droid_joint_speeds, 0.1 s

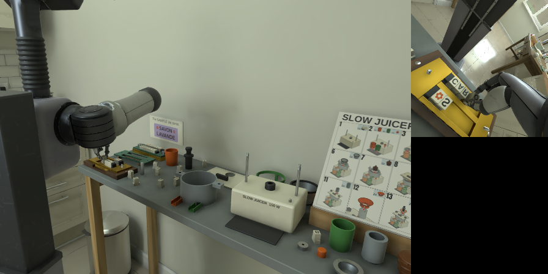R joints 98 7 70 78 -50 -75 -99, 418 97 900, 17 -5 -98, -92 35 -18, 6, tips 13 26 105, 14 51 106, 5 38 53, -8 36 47. Torso joints 765. Base. Camera -548 -673 1331, 91 30 -28, 32 -95 2

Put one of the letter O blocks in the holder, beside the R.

[-0.03, 0.00, -0.03, 0.00, -0.01, 0.03, -0.01, 1.00, 0.000, 0.000, 0.000, 0.000, 0.000, 0.000, 0.000, 0.000, 0.000, 0.000, 0.000, 0.000, 0.000, 0.000, 0.000, 0.00]
